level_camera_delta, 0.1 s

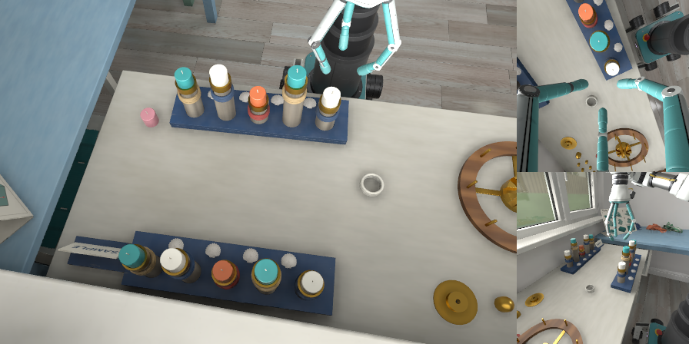R 132 502 412, 0 100 0, 89 0 45, 52, tips 0 -33 200, 28 16 199, -28 16 200. Base. Camera 779, -2 92 38, 100 3 0

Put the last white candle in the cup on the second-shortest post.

done
